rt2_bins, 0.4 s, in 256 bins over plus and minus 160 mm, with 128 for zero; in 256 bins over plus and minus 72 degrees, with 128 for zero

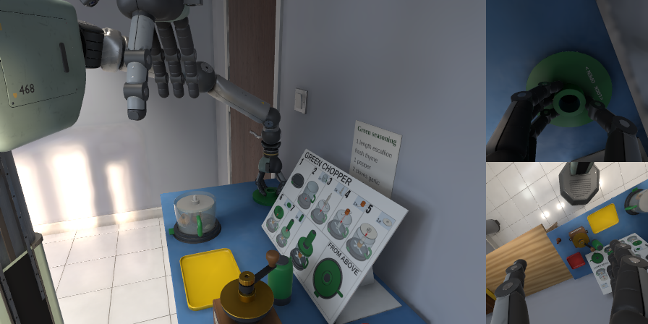R 442 -200 1379, 0 0 -100, 0 100 0, 126, tips 0 -75 145, 23 74 147, 0 74 147, -23 74 147. L 577 543 892, 0 -1 -100, 97 -23 1, 41, tips 0 34 145, 23 -15 146, 0 -25 146, -23 -14 146. Base. Camera 584 -583 1436, -9 93 -35, 100 10 -1

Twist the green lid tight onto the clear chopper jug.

0 128 128 128 128 128 128 0 128 128 128 128 128 128 128 128 128 128 128 128 127 127 141 128 128 128 202 128 130 130 128 128 128 128 128 128 128 128 128 128 128 128
